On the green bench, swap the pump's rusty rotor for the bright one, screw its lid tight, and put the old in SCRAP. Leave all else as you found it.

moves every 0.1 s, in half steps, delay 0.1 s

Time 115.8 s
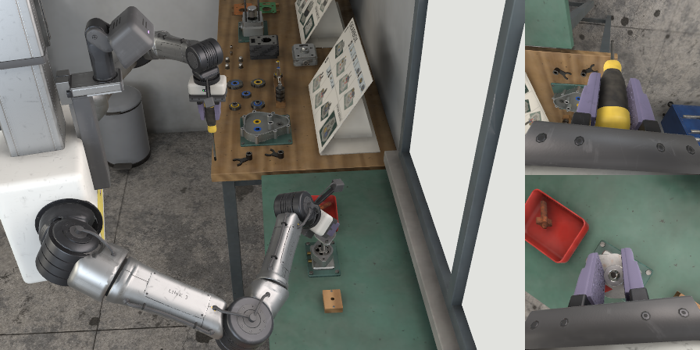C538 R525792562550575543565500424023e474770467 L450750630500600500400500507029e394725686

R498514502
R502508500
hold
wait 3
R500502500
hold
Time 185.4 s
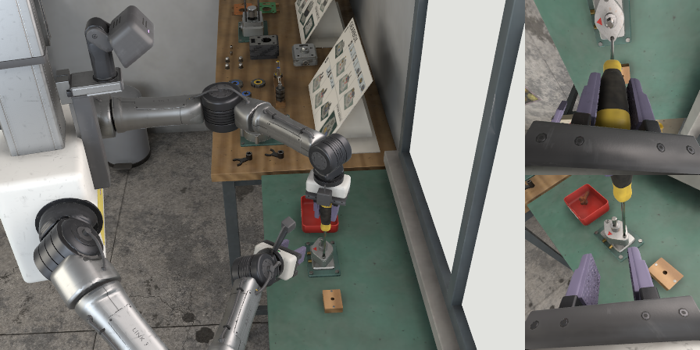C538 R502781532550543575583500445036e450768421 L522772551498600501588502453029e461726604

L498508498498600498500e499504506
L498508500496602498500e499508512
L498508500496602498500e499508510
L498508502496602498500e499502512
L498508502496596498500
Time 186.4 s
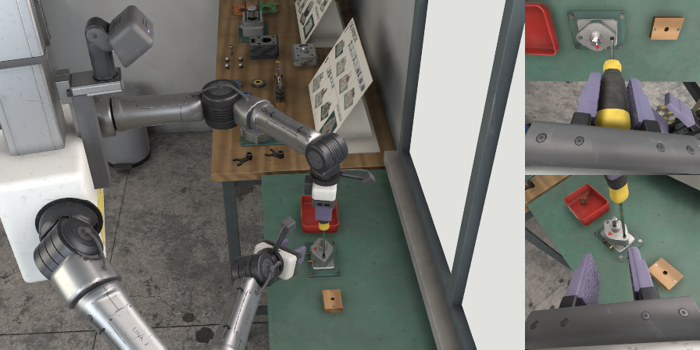C538 R502781532550543575583500445036e450768421 L520772552499600501484501401029e461726606

L500498498
L502490498496494500500
L503490494498462500500
L504492496498426500500
L504498498500406500500e500498496
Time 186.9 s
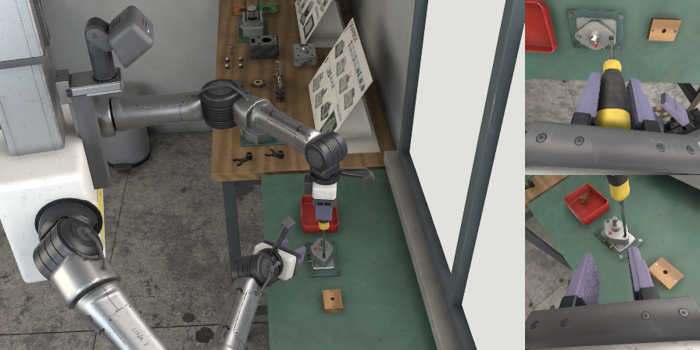C538 R502781532550543575583500445036e450768421 L521771551499600500501500400029e461726606

L504500500500400500500
L504500496502400500500
L504500496502400500500e499498494
Re500502500 L504498500500400500500
L506500503500400500500e500492496
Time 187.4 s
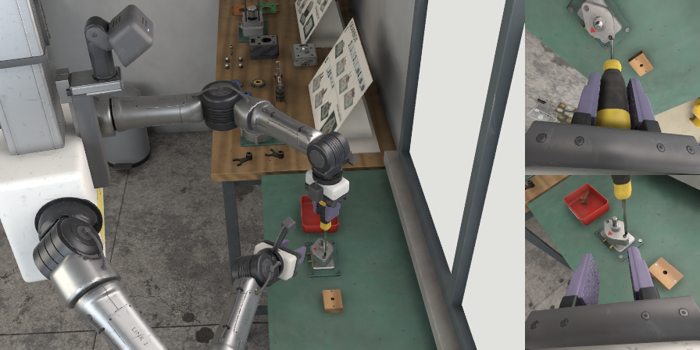C538 R502781532550543575583500445036e450767421 L522770551499600500572501431029e461725605

L504502504500400500500
L504496500502402500500
L504500502500402500500
L504500502500400500500
L501500506500400500500e502498502
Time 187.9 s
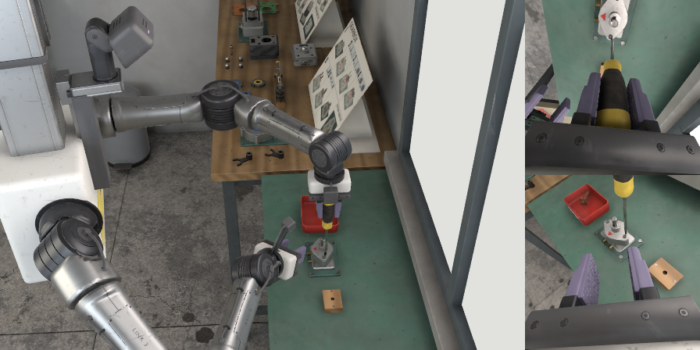C538 R502781532550543575583500445036e450768421 L523770551499600500598501520029e461725604

L502500502502400500500
L502500502502402500500
L500500504500400500500e502496502
L499498506500400500500
L499498508500400500500
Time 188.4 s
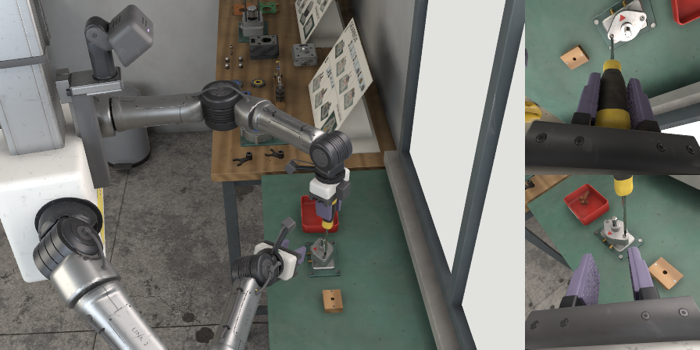C538 R502781532550543575583500445036e450767421 L523770552499600500546500589029e461724605

L500500504500402500500
L498500504500402500500e497494510
L496500504500400500500
L496498504500400500500
L496502502500400500500
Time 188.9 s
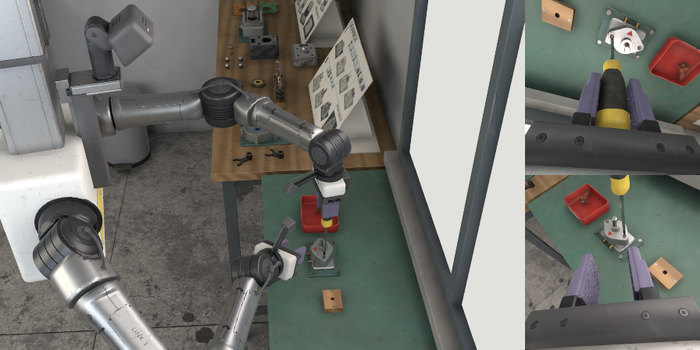C538 R502781532550543575583500445036e450767421 L523770553499600500469500595029e461724606

L496500502500400500500e499494506
L494500501500400500500
L496498498502402500500
L494500495502400500500
L496500496500408500500e500494500
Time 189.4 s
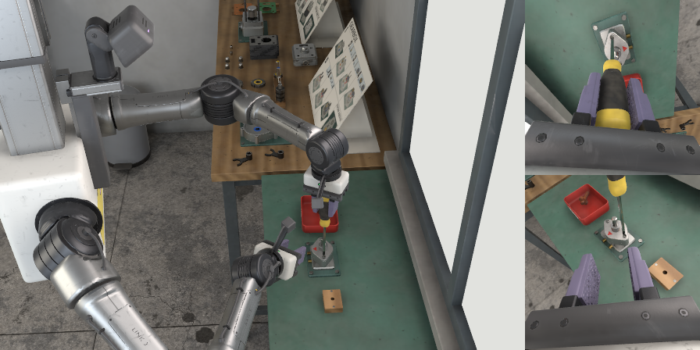C538 R502781532550543575583500445036e450768421 L521770554499600500404499528029e460724607

L498510498500440500500
L500516500500482500500
L502514502500534500500
L502510500500576500500
L504510500500596500500
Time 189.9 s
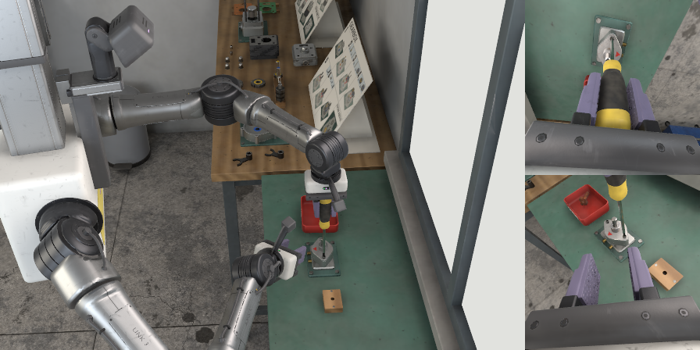C538 R503781532550543575583500445036e450768421 L521772553499600500400499502029e460724607

L504508500500600500500e498504498
L504508502498602500500e498502504
L502508502498602498500e502504502
L502508500500602498500e500506500
L504508500500602498500e503504494
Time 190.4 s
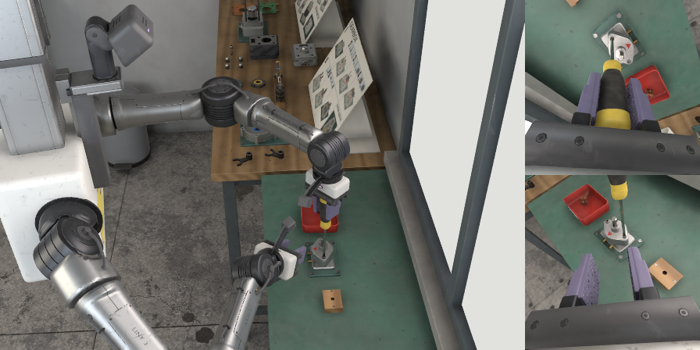C538 R502781532550543575583500445036e450767421 L522772553499600500437500577029e460724607

L506508499500602500500
L504508498500600498500
L504508496500602498500
L504508496500602498500e498500496
L504508496500602498500
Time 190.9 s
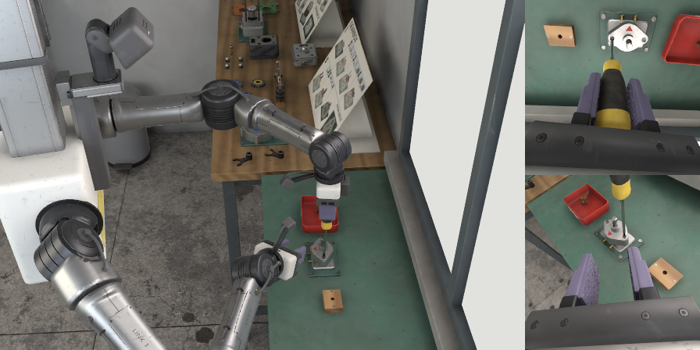C538 R502781532550543575583500445036e450768421 L523772553498600500520501598029e461725605

L501508494500602496500
L500508498498602496500
L498508496498602496500
L502508496498602498500e498502502
L498508498498600496500e502498504
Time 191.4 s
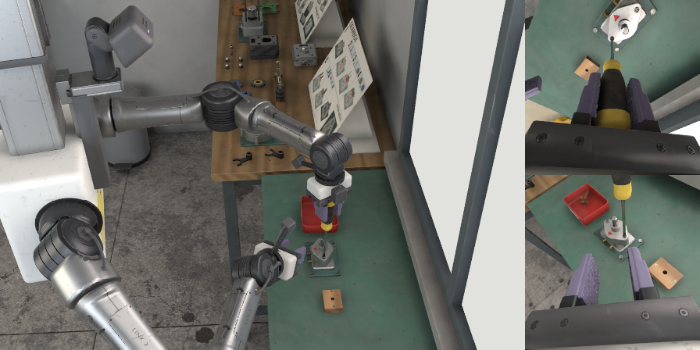C538 R502781532550543575583500445036e450768421 L523772552498600500588502547029e461726604

L498508496498600496500e499502508
L496508496498602496500e499504508
L498508496498602498500
L498508500496602498500
L498508500496602498500
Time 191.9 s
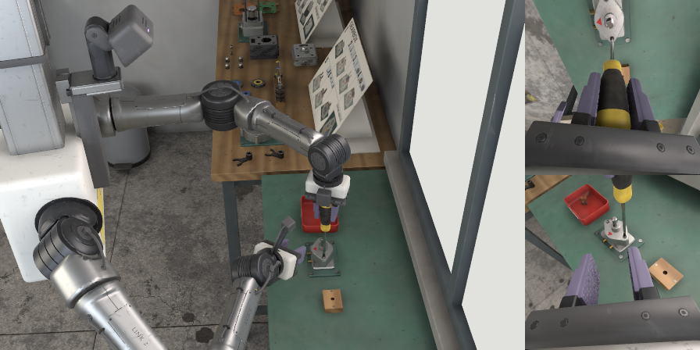C538 R502781532550543575583500445036e450767421 L522772551498600501592502461029e461725604

L498508500496602498500
Re500500500 L498508498498602498500e499502508
L496508498498602498500e497502512
L496508502496602498500e499502514
L496508502496596498500e501504512
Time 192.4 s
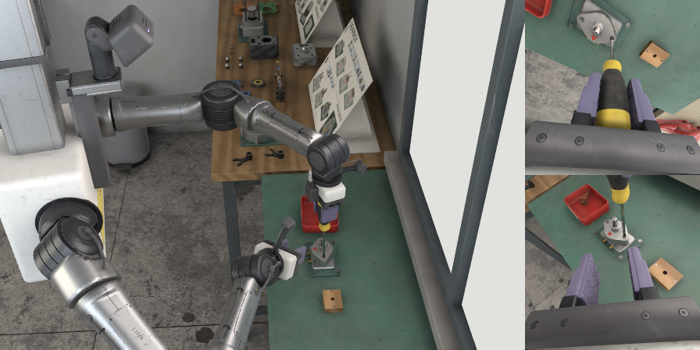C538 R502781532550543575583500445036e450767421 L521772551498600502529502404029e461726605

L498508502496564498500
hold
hold
hold
L500498498
L502490496498494500500
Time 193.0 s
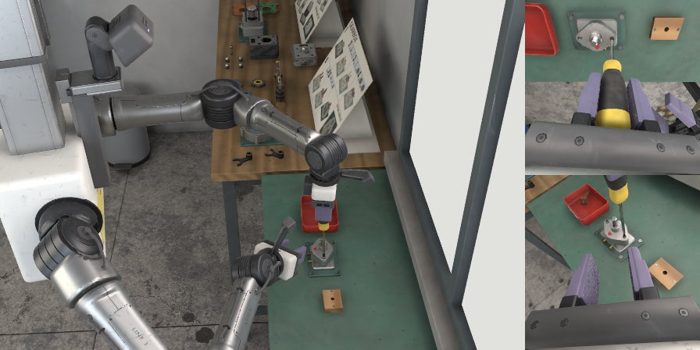C538 R502781532550543575583500445036e450767421 L520772552499600501484501401029e460726607

L502488496498462500500
L504492496498426500500
L504498498500406500500e500498496
L504500496502400500500
L504500496502400500500
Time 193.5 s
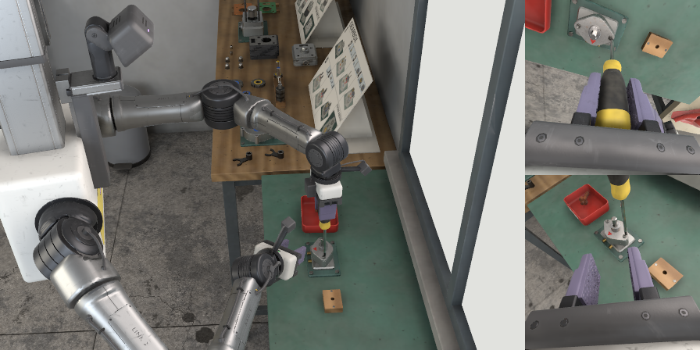C538 R502781532550543575583500445036e450767421 L521771551499600500527500404029e461725606

L504502500500400500500e503496494
L504500500500402500500
L504498502500402500500
L504498500500400500500
L504500502500400500500e500498500
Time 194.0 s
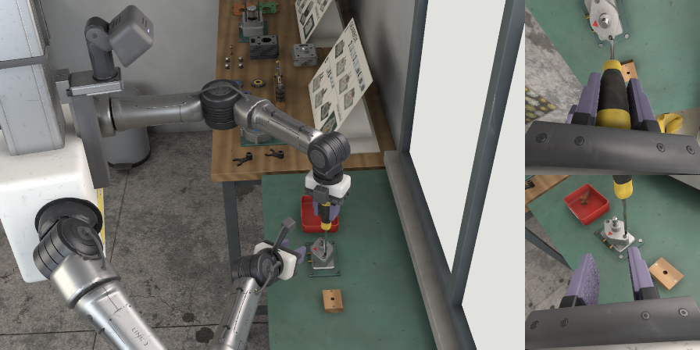C538 R502781532550543575583500445036e450767421 L522770551499600500595500468029e461725605

L504500500502400500500
L504500502502402500500
L502500504500402500500e502500500
L501500506500400500500
L501498506500400500500e500496504
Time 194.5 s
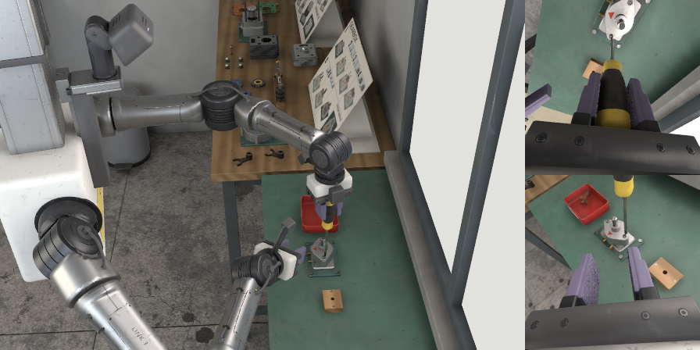C538 R502781532550543575583500445036e450767421 L523771551499600500589501545029e461725604

L502500504500400500500
L499498506500400500500e502494504
L498500504500402500500
L498498504500402500500
L498500504500400500500e502496504
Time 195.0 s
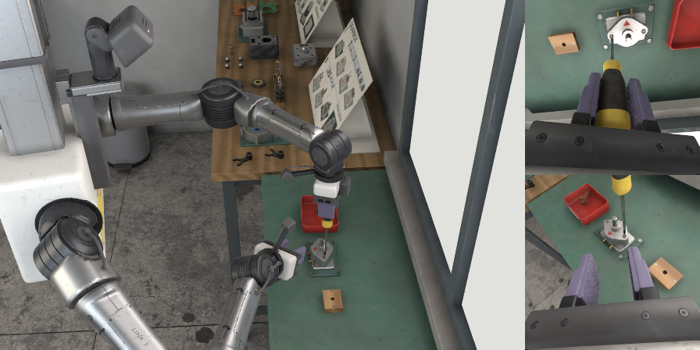C538 R502781532550543575583500445036e450768421 L523770553499600500522500598029e461724605

L496500504500400500500
L496500502502400500500
L494502503500400500500
L496500502500400500500e502494502
L498500502500402500500
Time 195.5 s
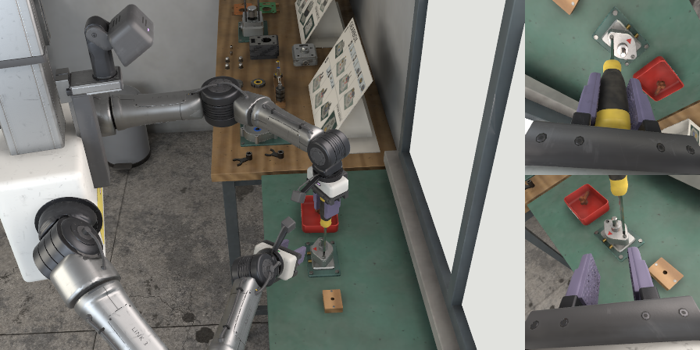C538 R502781532550543575583500445036e450767421 L522771553499600500438499578029e460724607

L496498498500402500500
L496498498500400500500
L496500498500406500500e500496502
L496510498500440500500
L500516500500482500500
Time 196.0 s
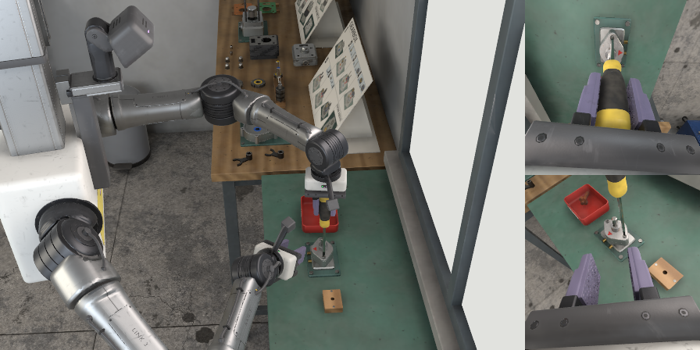C538 R502781532550543575583500445036e450768421 L521771553499600500400499503029e460723608

L502516502500536500500
L502510502500576500500
L502508502500596498500e502502498
L504508502500600500500e500502496
L506508501500602500500e501502492
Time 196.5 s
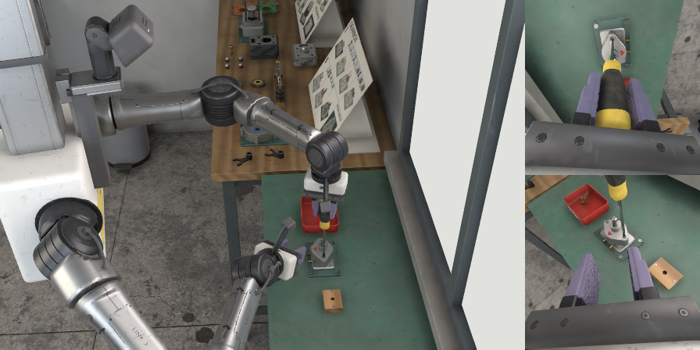C538 R502781532550543575583500445036e450768421 L521772554499600500410500543029e460724608

L504508498502602498500
L504508500500602498500
L504508498500602498500
L504508498500600498500
L504508498500600498500e501498494
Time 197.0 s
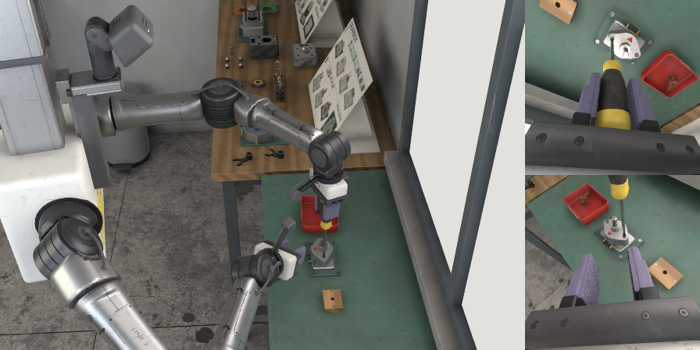C538 R502781532550543575583500445036e450768421 L522772553499600500468500595029e461725606

L504508496500602498500
L504508496500602498500
L500508496500602496500
L500508498498602496500
L502508496498602498500e498500500
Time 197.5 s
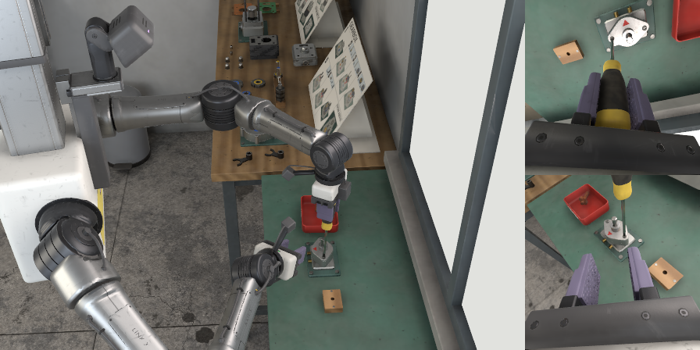C538 R502781532550543575583500445036e450768421 L523772552498600500552501585029e461725604

L502508498498600498500
L499508494500602496500
L498508496498602496500
L498508496498602496500
L500508496498600498500e497504506
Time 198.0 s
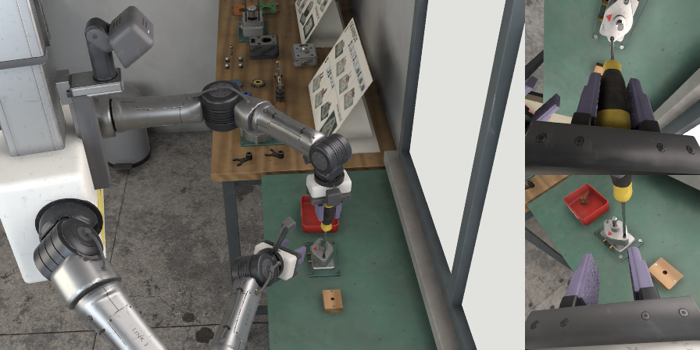C538 R502781532550543575583500445036e450768421 L522772551498600501600502505029e461726604

Re500494500 L498508496498602498500e499500506
L498508500496602498500e501500508
L498508500496602498500e499506512
L498508500496602498500e499506510
L498508500496602498500e499506510
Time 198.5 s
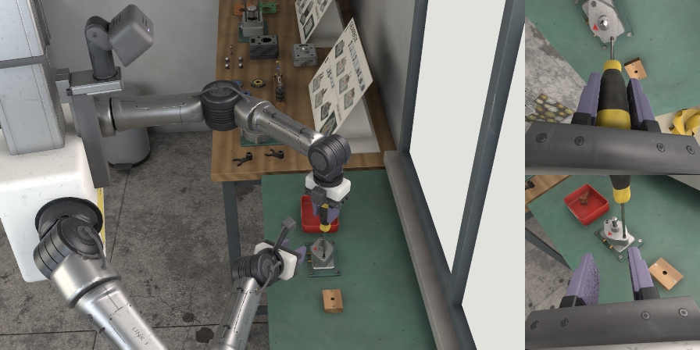C538 R502781532550543575583500445036e450767421 L522772551498600501573502432029e461725604

L496508500496602498500e496504516
L496508502496602498500
L496508498498596498500
L498508498498562498500
L498508498
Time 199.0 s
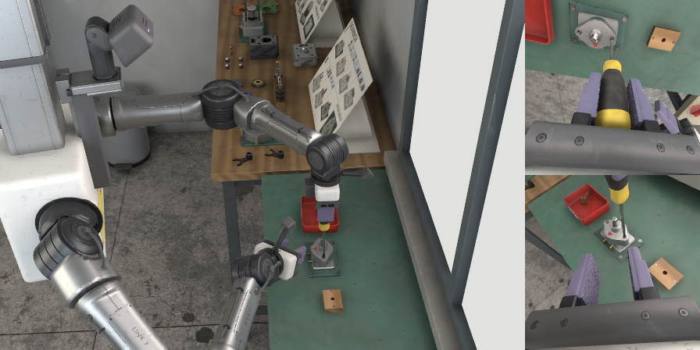C538 R502781532550543575583500445036e450767421 L521772552499600502489501401029e461726606

L502506500496506500500
hold
hold
L500498498
L498490498498496498500
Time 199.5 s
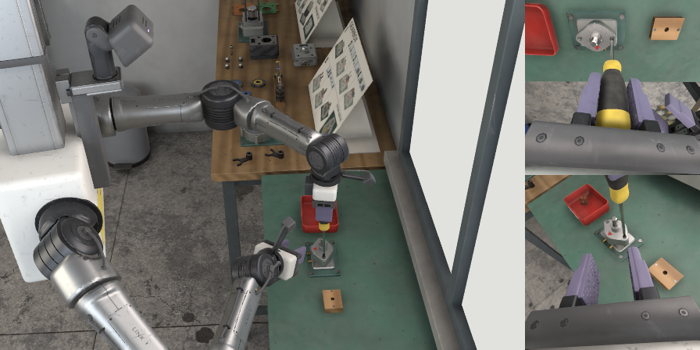C538 R502781532550543575583500445036e450767421 L521772552498600501484501401029e461726606

L500488496498462498500
L500492496498426498500e502492500
Re498506502 L504498498500404500500e501494494
L504500498500400500500
L504502498500400500500
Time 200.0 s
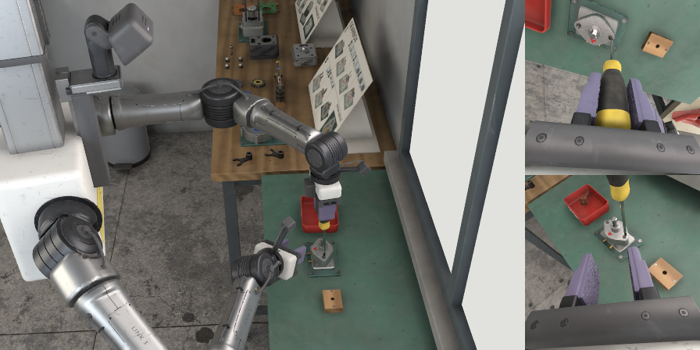C538 R502782532550543575583500445036e450768421 L521771551500600500536500407029e461725606

L504498498500402500500e501492494
L506500497502402500500
L506498499502400500500
L502500502500400500500
L504500502500400500500
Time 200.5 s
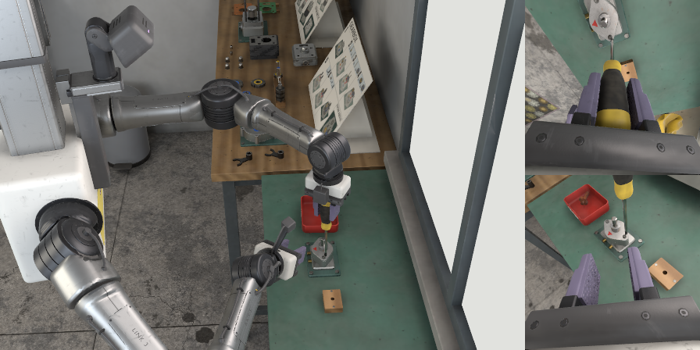C538 R502781532550543575583500445036e450768421 L522771551500600501595501468029e461725604

L504500504500402500500e502496496
L504500502500400500500
L504500504500400500500
L502500504500400500500
L501500506500402500500e500492504
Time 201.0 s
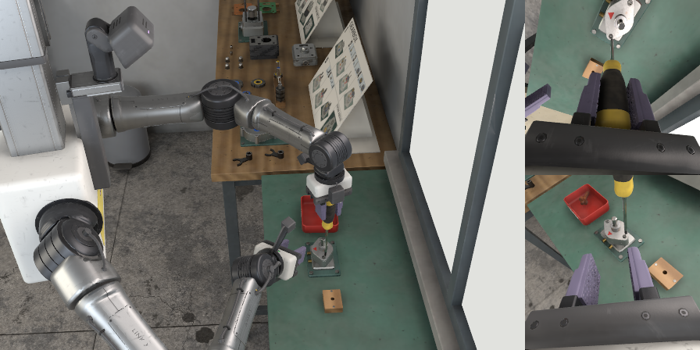C538 R502781532550543575583500445036e450768421 L523771552499600500585501553029e461725604

L499500506500400500500
L499498506500400500500
L498498504500400500500
L498498504500400500500
L496500504500400500500e501496506
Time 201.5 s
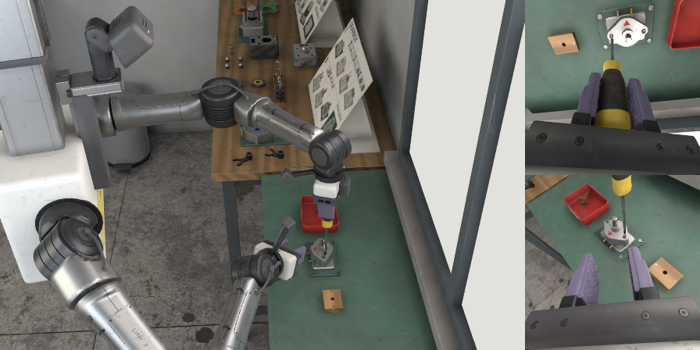C538 R502781532550543575583500445036e450768421 L523771553500600500521500598029e461724606

L496500504500402500500
L496500504500402500500
L496502502500400500500e502498502
L496500502500400500500
L496498500500402500500
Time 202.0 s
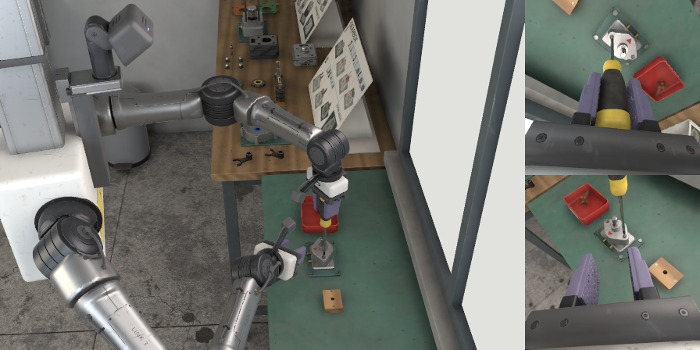C538 R502782532550543575583500445036e450768421 L522771554500600500438500578029e460723607

L496498498500400500500e502492498
L496500498500400500500
L496500498500406500500
L498510498500440500500
L498518500500476500500
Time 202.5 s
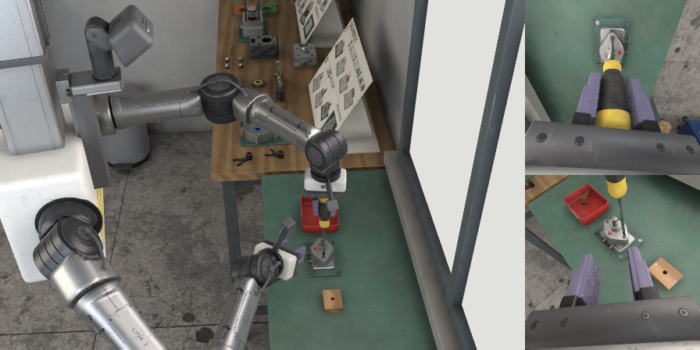C538 R502781532550543575583500445036e450768421 L521771553500600500400500503029e460722608

L500516500
hold
hold
hold
L502512502500538500500
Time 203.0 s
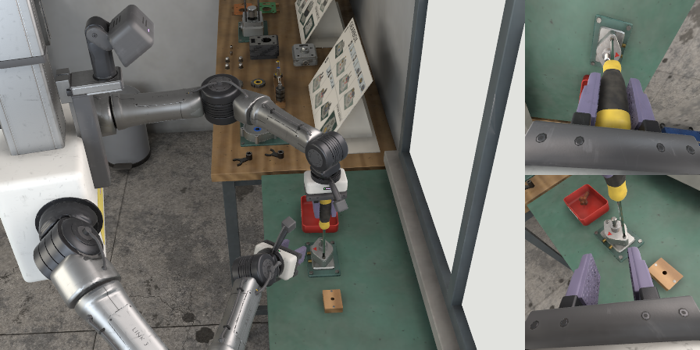C538 R503781532550543575583500445036e450768421 L521772553499600500400499492029e460723608

L502512502500574500500e500502498
L504508502500592500500
L502508502500594498500
L502508500500596498500
L504508500500596498500
